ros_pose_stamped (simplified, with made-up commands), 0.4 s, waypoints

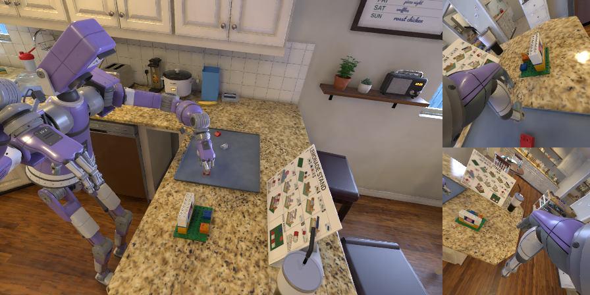R 382 -334 388, 0 0 -100, 100 0 0, 96, tips 15 -12 123, 21 106 124, 4 106 125, -13 107 122. L 570 96 101, 2 -5 -100, -60 79 -5, 24, tips 17 -20 106, 16 -74 108, 7 -44 74, -10 -40 66. Base. Camera 781 -641 782, -15 80 -58, 97 24 8
right_pose: {position: {x: 0.3817, y: -0.3344, z: 0.3883}, orientation: {x: 0.707, y: 0.707, z: 0.002, w: 0.000}}
right_gripper: {position: 0.0960}
right_thumb: {thumb_x: 0.0149, thumb_y: -0.0121, thumb_z: 0.1231}
right_index: {index_x: 0.0211, index_y: 0.1057, index_z: 0.1242}
right_middle: {middle_x: 0.0040, middle_y: 0.1063, middle_z: 0.1253}
right_ring: {ring_x: -0.0125, ring_y: 0.1067, ring_z: 0.1216}
left_pose: {position: {x: 0.5701, y: 0.0957, z: 0.1014}, orientation: {x: -0.319, y: 0.947, z: -0.025, w: 0.003}}
left_gripper: {position: 0.0236}
left_thumb: {thumb_x: 0.0167, thumb_y: -0.0202, thumb_z: 0.1061}
left_index: {index_x: 0.0164, index_y: -0.0739, index_z: 0.1078}
left_middle: {middle_x: 0.0066, middle_y: -0.0437, middle_z: 0.0737}
left_ring: {ring_x: -0.0098, ring_y: -0.0402, ring_z: 0.0662}
base: {forward: 0.0000, left: 0.0000, turn_left: 0.000}

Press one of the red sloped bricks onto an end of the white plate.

right_pose: {position: {x: 0.3817, y: -0.3344, z: 0.3882}, orientation: {x: 0.707, y: 0.707, z: 0.001, w: 0.001}}
left_pose: {position: {x: 0.5704, y: 0.1883, z: 0.0602}, orientation: {x: -0.078, y: 0.996, z: -0.036, w: 0.002}}
left_gripper: {position: 0.0243}
left_thumb: {thumb_x: 0.0166, thumb_y: -0.0200, thumb_z: 0.1061}
left_index: {index_x: 0.0161, index_y: -0.0734, index_z: 0.1077}
left_middle: {middle_x: 0.0066, middle_y: -0.0437, middle_z: 0.0738}
left_ring: {ring_x: -0.0098, ring_y: -0.0397, ring_z: 0.0654}
base: {forward: 0.0001, left: 0.0001, turn_left: 0.000}
